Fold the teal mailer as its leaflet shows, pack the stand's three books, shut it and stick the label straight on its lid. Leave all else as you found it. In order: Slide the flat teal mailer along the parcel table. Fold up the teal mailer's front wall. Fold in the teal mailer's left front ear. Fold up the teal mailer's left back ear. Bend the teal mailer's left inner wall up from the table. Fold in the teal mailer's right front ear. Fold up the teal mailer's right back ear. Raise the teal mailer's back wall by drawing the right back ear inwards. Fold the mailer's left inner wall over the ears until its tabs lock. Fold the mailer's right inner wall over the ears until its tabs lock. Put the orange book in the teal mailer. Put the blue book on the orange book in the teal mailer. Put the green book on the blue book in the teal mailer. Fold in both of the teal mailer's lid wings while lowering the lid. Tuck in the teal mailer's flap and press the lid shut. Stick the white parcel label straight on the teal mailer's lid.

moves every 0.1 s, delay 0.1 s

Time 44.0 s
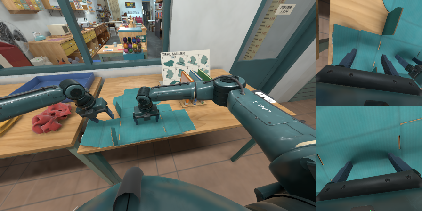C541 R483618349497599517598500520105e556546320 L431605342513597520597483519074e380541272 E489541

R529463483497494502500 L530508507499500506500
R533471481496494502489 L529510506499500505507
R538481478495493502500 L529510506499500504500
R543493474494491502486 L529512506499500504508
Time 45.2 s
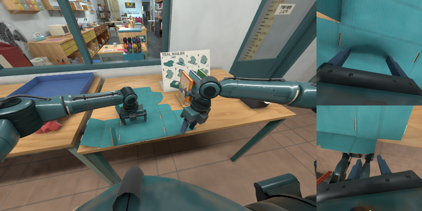C541 R533600318482598491584520550045e612539293 L465621349497599517598500520105e410548294 E489541

L500509501
L500511500
hold
hold
hold
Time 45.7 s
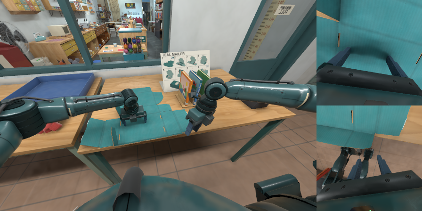C541 R536601317482598489583521551045e613539291 L465622350496598517598501520105e411549295 E489541

hold
R500501503
hold
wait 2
R498525502500503500500
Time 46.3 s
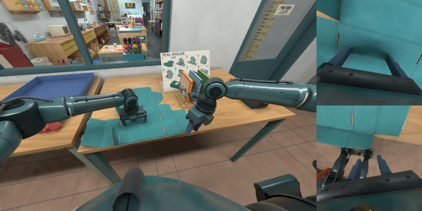C541 R536601317482598489583521551045e613539291 L465622350496598517598501520105e411549295 E489541

R497547505500505500500
R499544517500505500500
R500527530500505500500
R492506540500505500500e484500517
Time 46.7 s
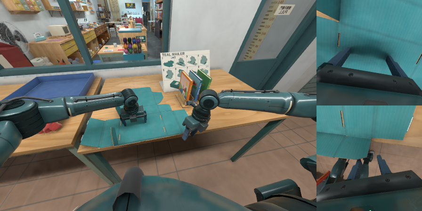C541 R535615320482598490586521546045e611544294 L465622350496598517598501520105e411549295 E489541

R481493545500505500500e474497525
R463487537500504500500e464495531 L500511500
R451488525500505499500
R449495511498505499500
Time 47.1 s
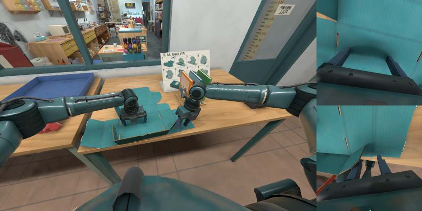C541 R527614336481598491589521541045e601544304 L465622350496598517598501520105e411549295 E489541

R454503498497504499500
R463510487498504499500
R471512481500505500500
R481513477502506501500
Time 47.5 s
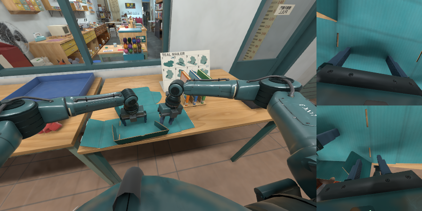C541 R507614337482598490592520534045e585545314 L465622350496598517598501520105e411549295 E489541

R490511477503507502500
R496508485502505501500
R500503496501503501500
R507494516501502501500e506494498
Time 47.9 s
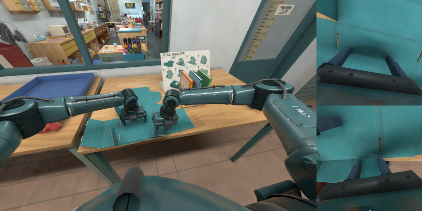C541 R501618328480598495594521526045e584547314 L465622350496598517598501520105e411549295 E489541

R516485534503501501500e511489496
R532483534505503501500e524489489
R542487526505505501513e535490482
R528492530505504501500 Le500502500
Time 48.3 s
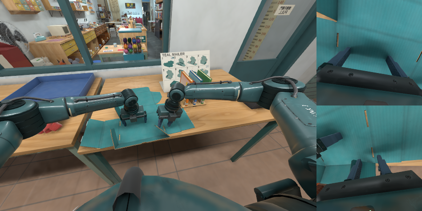C541 R509613338479598500595521524045e590544311 L465622350496598517598500520105e411549295 E489541

R505496540504502500526
R494498545503501499500
R493499544502502499521
R493498544503502499500
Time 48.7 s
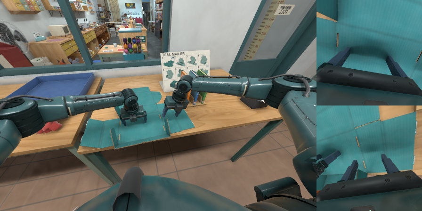C541 R516610354478597507596520521072e591543311 L465622350496598517598500520105e411548295 E489541

R493498545503502499515
R494502544503501499500
R494507542503501498506e467502511
R493516539503501496500
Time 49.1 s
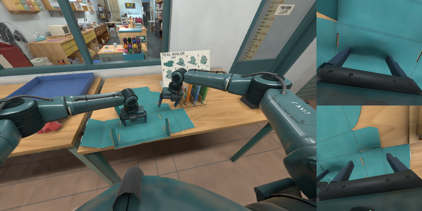C541 R513609373480597512596518520096e579544316 L465622350496598517598501520105e411548295 E489541

R493522534503501494500
R496517520
R498507507
hold
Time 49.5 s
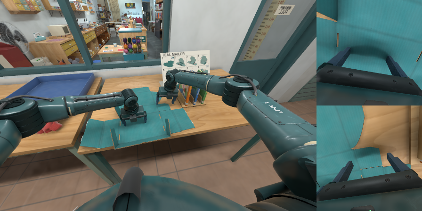C541 R511616386486598515598511519100e564548319 L465622350496598517598500520105e411548295 E489541

hold
hold
hold
R500502501
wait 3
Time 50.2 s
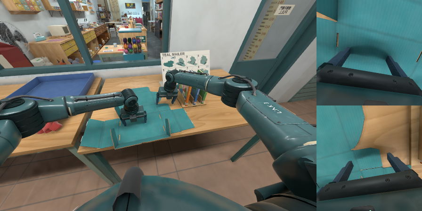C541 R511617386486598515598511519100e564548320 L465622350496598517598501520105e411548295 E489541

R496510505500498498500
R493517508500497498500
R493516505500498499500
R495511502
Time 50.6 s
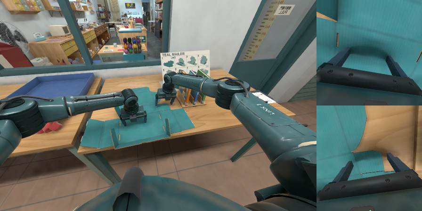C541 R509621388487598515597509522100e559550320 L465622350496598517598500520105e411548295 E489541

R494507500
R492506499
R489506498
R487505498
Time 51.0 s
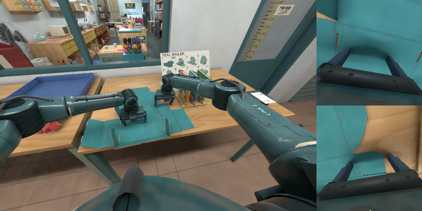C541 R508622388489598516597507521101e556551320 L464622350496598517598501520105e411548295 E489541

R488501498499499504500
R491496498498499507500
R493490499496499514500
R493484499495499519500 L500511500
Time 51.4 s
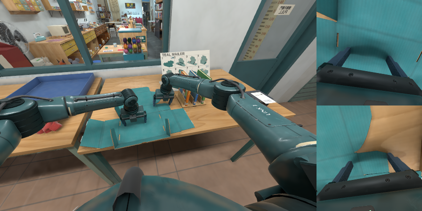C541 R506621388484598514597512522102e556551320 L464622350496598517598501520105e411548295 E489541

R491480498496499518500
R489477497497499514500
R484476496498499509500e506490501
R480476495
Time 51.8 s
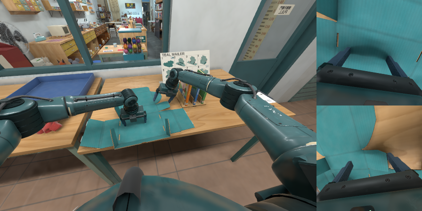C541 R505611388465593511592533521101e564551319 L464622350496598517598501520105e411548295 E489541

R477479494
R480485495
R497494499499500500500
R517504504499500498500
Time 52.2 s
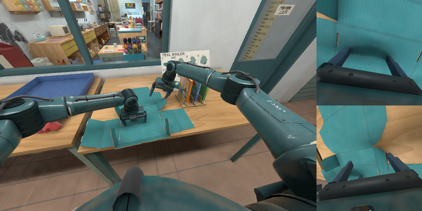C541 R500602386464593510592533521100e563546320 L465622350496598517598500520105e411548295 E489541

R527515508499500501500
R525524508499500504500
R514518505499500504500
R504507502
